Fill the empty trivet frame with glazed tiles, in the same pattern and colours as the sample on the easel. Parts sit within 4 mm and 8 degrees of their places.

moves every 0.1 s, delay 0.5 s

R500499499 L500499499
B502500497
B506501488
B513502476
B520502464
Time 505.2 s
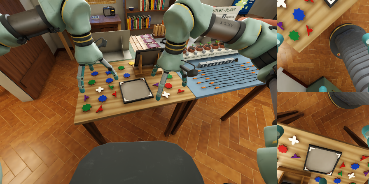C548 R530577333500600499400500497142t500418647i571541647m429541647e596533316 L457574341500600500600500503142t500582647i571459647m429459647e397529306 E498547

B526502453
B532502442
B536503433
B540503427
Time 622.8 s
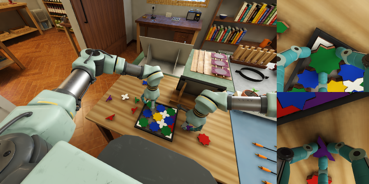C547 R572645317500600500594500535020t500481647i515509647m485509647e617550277 L521641355500600500580500560050t500533646i529484646m471483646e454559346 E523547

Lt500502500i501499500m499499500
L500499499t500503500i502499500m498499500
R498494500 Lt500504500i503498500m497498500
R496485503 L500498499t500506500i506497500m494497500
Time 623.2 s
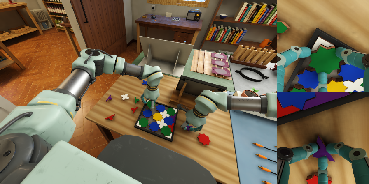C548 R572645317500600500594500535017t500482646i514508646m486508646e617550276 L520641355500600500580500560051t500533646i529484646m471483646e454559346 E523547

R489477509500502500500 L498495499
R479474519500503500500 L495490500
R468476530500505500500 L488486504
R457482540500506500500 L477484509500501500500
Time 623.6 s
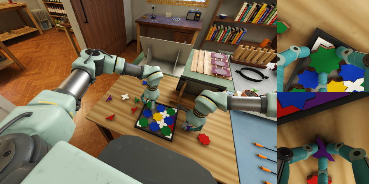C548 R572645317500600500594500535017t500482646i514508646m486508646e617550276 L520641355500600500580500560055t500536646i530482646m469482647e454559346 E523547

R451488545500508500500 L464486515t500501500
R448494548500508500500 L453489520500502500500
R447497549500508500500 L447493523500503500500
R447499549501508500500 L445496524
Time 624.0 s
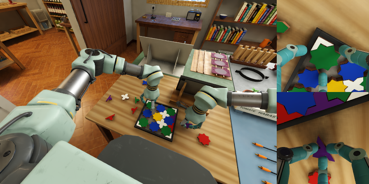C547 R568638321500600500594500533017t500482646i513508646m486508646e613546280 L520640355500600500580500560066t500541646i536480646m464479647e452558346 E523547

R450501547501508500500 L444498524500503500500
R454503542501508500500 L444500524500503501500
R463505535501506500500 L446504523
R473506525501504500500 L451508521500502501500
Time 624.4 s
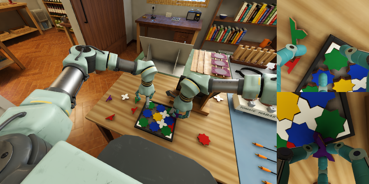C548 R553635335500600500597500525017t500482646i513508646m486508646e597547292 L509636360500600500581500559067t500542646i536480646m464479647e441555346 E523547

R484506515 L460512517500502500500e481504494
R493503506501501501500 L471515512
R498501501 L482514507
hold
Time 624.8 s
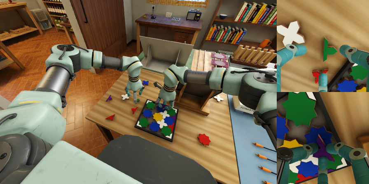C548 R538636351501600499599500516017t500482646i513508646m486508646e577552300 L491636368500600500583500556067t500542646i536480646m464479647e428553343 E523547

hold
hold
hold
hold
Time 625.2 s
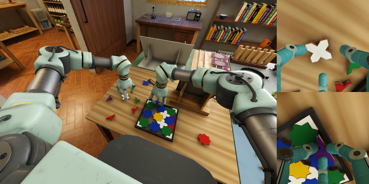C548 R532638356500600500599500514017t500482646i513508646m486508646e572555302 L479640374500600499584500554067t500542646i536480646m464479647e422555341 E523547

hold
hold
R501498498
R502498498 L501498498
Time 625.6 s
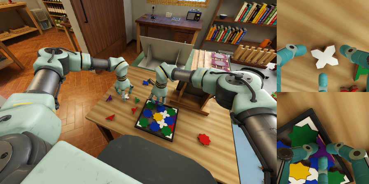C548 R532638356500600500599500513017t500482646i513508646m486508646e571555302 L477642375500600500584500555067t500542646i536480646m464479647e421555340 E523547

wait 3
R501501498 L501504499t500496500i497502500m504502500
R501503498 L501509498i496502500
R501505498499500500500 L501509498t500496500m505502500
R501504498 Lt500496500i496502500m505503500
R500503498 L500501499t500496500i496502500m505503500
R500502498 Lt500496500i496502500m504503500
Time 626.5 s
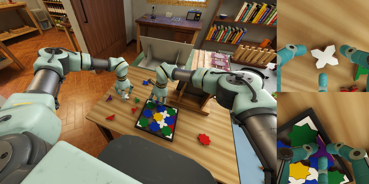C548 R532638356500600500599500513017t500482646i513508646m486508646e572555302 L477642374500600500584500554067t500542646i536480646m464479647e421555340 E523547

Lt500496500i496502500m505503500
Lt500499500i501500500m500500499
Lt500498499i496502499m505503498
R501499498 Lt500494499i492505498m509505497
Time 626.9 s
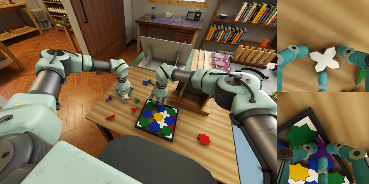C548 R533639356500600499599500513017t500482646i513508646m486508646e571556302 L478644374500600500584500554056t500537646i532482646m469482647e422557341 E523547

Lt500492498i488507496m512507496
Lt500492498
Rt500504499i496498498m505496498
Rt500501500i499500500m501500500 Lm511505497
Rt500498500i501501500m499501500
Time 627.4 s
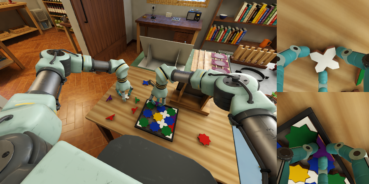C548 R533640356500600499599500514017t500482646i513508646m486508646e571557302 L477645374500600500584500554052t500534646i530483646m471484646e422557341 E523547

Rt500497500i502501500m498501500
Rt500496499i503502499m497502499 L502493497
Rt500492500i508505500m491505500 L505484494
R501495497t500484500i515509501m485509500 L512477486
R503489495t500481501i519511501m482511500 L522473475501499500500
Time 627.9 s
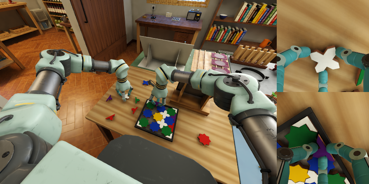C548 R533640356500600499599500514019t500481646i514508646m485509647e571557302 L477645374500600500584500554050t500533646i529484646m472484646e422557341 E523547

R509477490t500487500m486508500 L534476462500498500500
R518464482 L544481451
R528451473t500498500 L551487444500498501500
R536442465 L553493440500497501500
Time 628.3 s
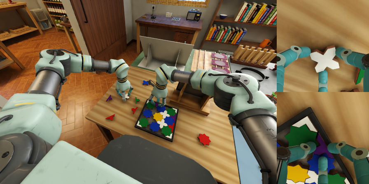C548 R533640356500600499599500513031t500474646i519511646m480512646e571557302 L478643374500600500584500555050t500533646i529484646m472484646e422555340 E523547

R541438460500500500500 L554496439
R543438457 L554499438500497500500
R543440456 L552501441500497500500
R543441456 L547504446
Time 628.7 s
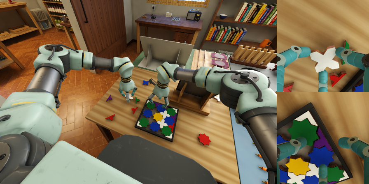C548 R536633353500600499599500514066t500459646i535520647m465521647e579549300 L489636362500600500583500556050t500533646i529484646m472484646e427552342 E523547

R543441457 L539506456499498499500
R543442457 L529508467
R543442457 L518507479
R543442456
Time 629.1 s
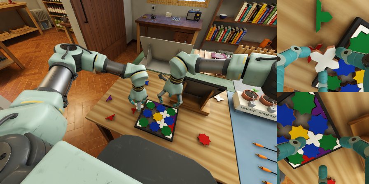C548 R548614341500600500599500514067t500458647i536521647m464521647e597532290 L505635343499600501581500558050t500533646i529484646m472484646e441555346 E523547

R541444458 L503501495
R537449462500500500500
R530458469
R522469477
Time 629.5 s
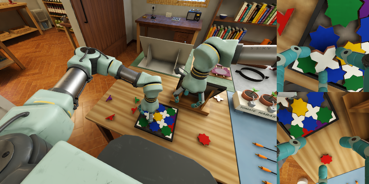C547 R562596328500600500599500514068t500458647i536521647m464521647e610519275 L517637330500600500580500560050t500533646i529484646m472484646e453559346 E523547

R514480485
hold
hold
hold
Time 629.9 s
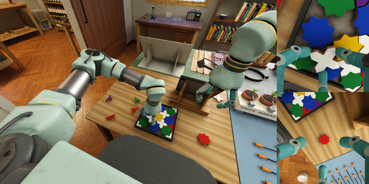C547 R575579315500600501599500514068t500458647i536521647m464521647e620510259 L519638328500600500580500560050t500533646i529484646m472484646e454559346 E523547

R499498499
hold
hold
hold
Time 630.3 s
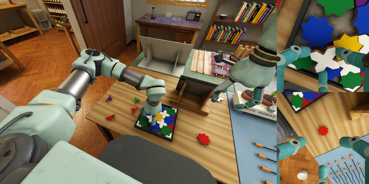C547 R579573311499600501599500514068t500458647i536521647m464521647e622508254 L519638328500600500580500560050t500533646i529484646m472484646e454559346 E523547

R498499499 L498499500
R498499500
hold
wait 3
L499501499501499500500
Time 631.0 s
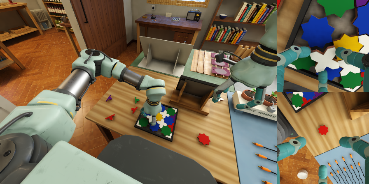C547 R579572310500600500599500514068t500458647i536521647m464521647e621508254 L519638328500600500580500560050t500533646i529484646m472484646e454559346 E523547

L499503499
L499504499
L499503499
L499503499
L499503499
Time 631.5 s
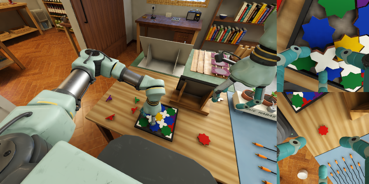C547 R579572311500600500599500514068t500458647i536521647m464521647e621508254 L519638328500600500580500560050t500533646i529484646m472484646e453559346 E523547

hold
hold
L500499499
hold
